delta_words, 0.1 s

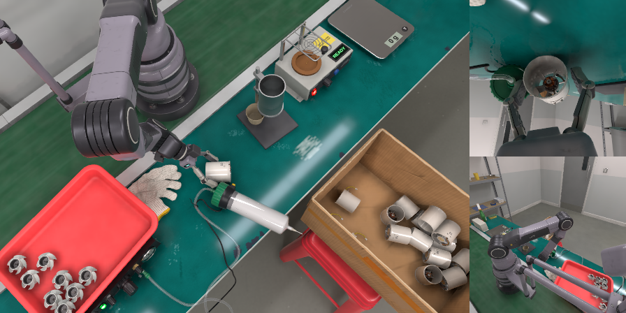R -97 878 317, 63 76 -18, -1 24 97, 64. Camera 909, -4 93 38, 100 5 0

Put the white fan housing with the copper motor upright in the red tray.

R right 0 tipaway 0 close 27
